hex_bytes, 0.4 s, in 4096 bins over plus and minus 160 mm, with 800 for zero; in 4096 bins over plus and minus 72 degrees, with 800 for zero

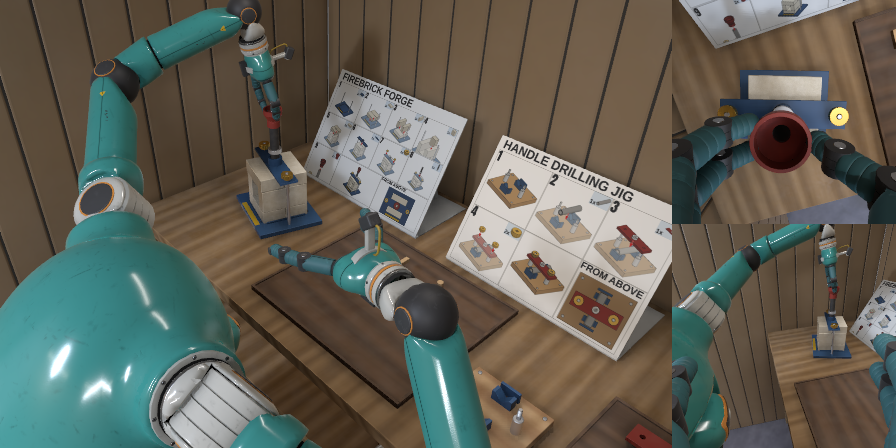R -15 533 739, -51 14 85, 86 1 51, 126, tips 0 -75 146, 12 74 147, -12 74 147. L -144 614 1346, 19 98 9, 37 2 -93, 34, tips 0 25 144, 12 -26 146, -12 -26 146. Base. Camera 895, 0 57 82, 100 0 0

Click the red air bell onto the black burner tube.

8008008008008008000008008008008008008008008008007EA80187A800800800D8F8008258168007DE80D8007DC810800800800
